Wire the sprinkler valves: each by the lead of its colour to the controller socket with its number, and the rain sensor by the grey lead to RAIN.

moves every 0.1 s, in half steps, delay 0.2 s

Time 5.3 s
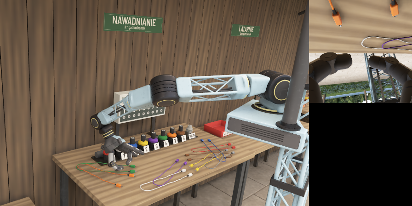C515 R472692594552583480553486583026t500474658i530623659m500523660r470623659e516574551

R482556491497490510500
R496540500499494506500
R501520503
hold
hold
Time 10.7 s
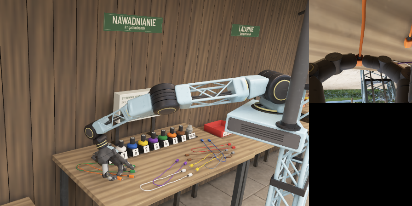C515 R467698591549586486545489588007t500482658i530605673m500513660r470601675e517576549

R496368534524498488500t500514492m500479487
R496366541525498486500t500516491m500476485
R495364543527498487500t500517490m500474483e502454483
R494364545527498487500t500519488m500472480
R495366543526498489500e506462485
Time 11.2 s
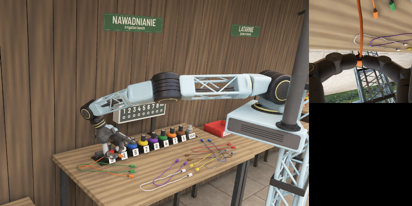C515 R466666599556583503543469585007t500482658i530605672m500513660r470606671e518562541

R496366541526498489500e505470487
R495364538528498490500
R496360534528498490500
R498364529527498492500
R498362524527498492500e508470484
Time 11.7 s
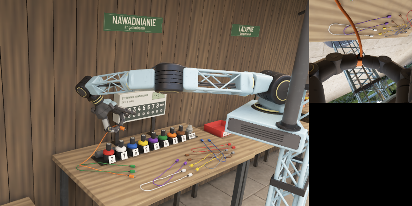C515 R465632610561576522539447575007t500483658i530605672m500513660r470607671e519552538

R500360518528498494500e509472480
R500358513528498494500
R500358509527498496500
R500362504524498497500
R500368500523498499500e511468483
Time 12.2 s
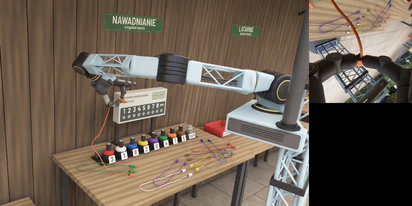C515 R464597615564567539536430562007t500483658i530605672m500513660r470607671e522542533

R501380498523498499500
R501394498521498500500
R500406500516498500500
R501416503513498500500
R502424501513498500500
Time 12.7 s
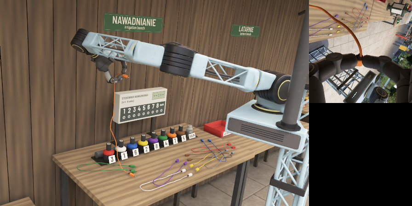C515 R464566615562559552535420548007t500483658i530605672m500513660r470607671e525533529

R501428498512500502500e506486497
R501426498512500502500
R505430503512498504500
R520438513512498504500
R536450522512498504500
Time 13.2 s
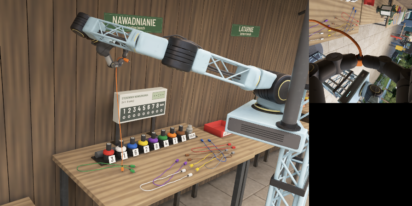C515 R464547615561554558537416540007t500483658i530605672m500513660r470607671e526528529

R551470532512498504500
R561488539512498504500
R573504546511498506500e525510441
R579514551512498507500e526516439
R584522554514498508500
